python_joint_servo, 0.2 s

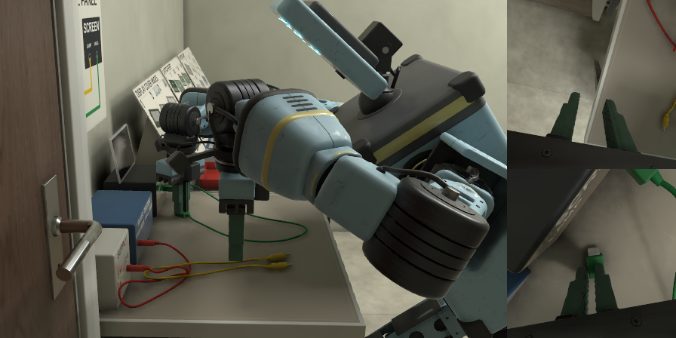R joints 133 31 -93 94 -84 91 -80, 555 -138 826, 0 -1 -100, -60 -80 0, 10. L joints 153 67 -91 120 111 -105 55, 422 321 945, 0 0 -100, -1 -100 0, 31. Torso joints 259. Base. Camera 414 1058 1289, -2 -96 -29, -100 1 2
right.servo_j([2.318, 0.538, -1.618, 1.638, -1.474, 1.582, -1.399])
right.gripper.move(0.010)
left.servo_j([2.663, 1.169, -1.595, 2.087, 1.933, -1.826, 0.956])
left.gripper.move(0.031)
torso.move(0.259)
base.move(0.000, 0.000, 0.000)

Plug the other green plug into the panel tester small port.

right.servo_j([2.319, 0.534, -1.616, 1.633, -1.474, 1.582, -1.401])
